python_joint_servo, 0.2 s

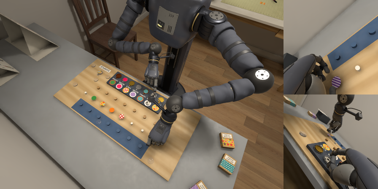R joints 40 13 -89 127 -11 -86 65, 343 116 851, 29 19 -94, 78 52 34, 0, tips 33 78 94, 29 110 121, 5 41 64, -10 37 58, -22 37 55. L joints 86 62 -105 103 48 -53 67, 577 320 856, 0 0 -100, -99 -13 0, 20, tips 17 -22 106, 17 -72 108, 6 -43 74, -9 -40 66, -21 -39 59. Torso joints 664. Base. Camera 785 420 1582, -41 -36 -84, -67 74 1
right.servo_j([0.694, 0.224, -1.558, 2.212, -0.186, -1.497, 1.127])
right.gripper.move(0.000)
right.move_thumb(0.033, 0.078, 0.094)
right.move_index(0.029, 0.110, 0.121)
right.move_middle(0.005, 0.041, 0.064)
right.move_ring(-0.010, 0.037, 0.058)
right.move_little(-0.022, 0.037, 0.055)
left.servo_j([1.506, 1.080, -1.838, 1.806, 0.841, -0.918, 1.173])
left.gripper.move(0.020)
left.move_thumb(0.017, -0.022, 0.106)
left.move_index(0.017, -0.072, 0.108)
left.move_middle(0.006, -0.043, 0.074)
left.move_ring(-0.009, -0.040, 0.066)
left.move_little(-0.021, -0.039, 0.059)
torso.move(0.664)
base.move(0.000, 0.000, 0.000)

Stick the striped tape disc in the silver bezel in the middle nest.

right.servo_j([0.694, 0.224, -1.558, 2.211, -0.186, -1.496, 1.128])
right.move_index(0.029, 0.109, 0.121)
right.move_middle(0.005, 0.040, 0.065)
right.move_ring(-0.009, 0.037, 0.059)
right.move_little(-0.021, 0.037, 0.055)
left.servo_j([1.478, 1.074, -1.840, 1.794, 0.813, -0.899, 1.192])
left.gripper.move(0.016)
left.move_thumb(0.017, -0.026, 0.106)
left.move_index(0.017, -0.068, 0.107)
left.move_middle(0.006, -0.043, 0.072)
left.move_ring(-0.010, -0.040, 0.064)
left.move_little(-0.021, -0.039, 0.058)
